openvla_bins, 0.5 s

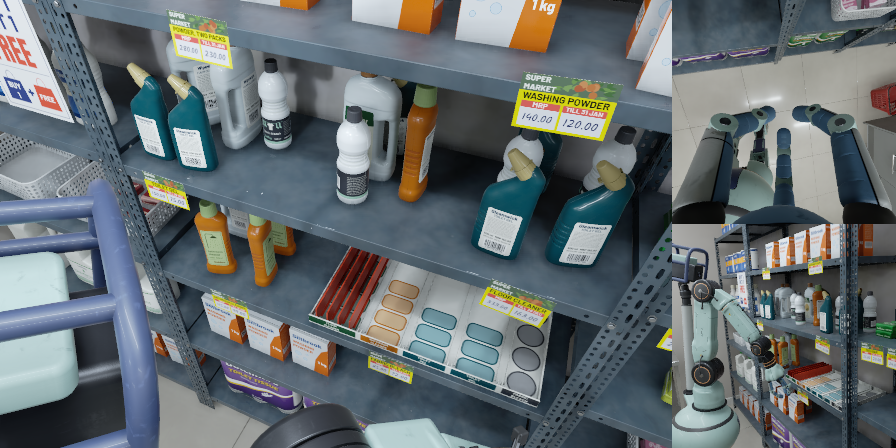R 281 465 822, 29 52 80, 48 64 -60, 24, tips 0 -20 147, 17 10 147, -17 10 146. Base. Camera 1071, 0 -72 -69

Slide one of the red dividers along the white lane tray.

82 96 200 130 100 85 43 128 128 128 128 128 128 128 128 128 128 128 128
